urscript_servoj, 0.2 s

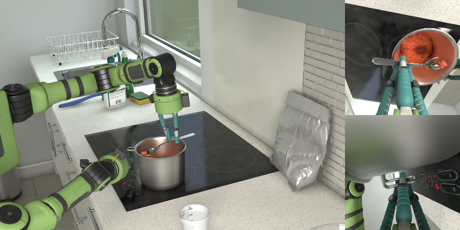R joints 64 -5 -88 80 -77 21 -162, 360 335 63, -13 95 -28, 53 -17 -83, 12. L joints 89 65 -71 89 87 -103 16, 499 392 131, 10 1 -100, -13 -99 -2, 17. Torso joints 726. Camera 1026 -760 710, -39 84 -37, 92 39 -6
servoj([1.1194, -0.0914, -1.5342, 1.3910, -1.3353, 0.3587, -2.8216]) # right
rq_move(225) # right
servoj([1.5462, 1.1305, -1.2426, 1.5617, 1.5106, -1.7897, 0.2791]) # left
rq_move(212) # left
set_torso([0.726])

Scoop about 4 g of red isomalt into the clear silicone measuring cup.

servoj([1.1175, -0.0910, -1.5325, 1.3912, -1.3339, 0.3593, -2.8241]) # right
rq_move(255) # right
servoj([1.5928, 1.0337, -1.2260, 1.2728, 1.5922, -1.9007, 0.1333]) # left
rq_move(255) # left
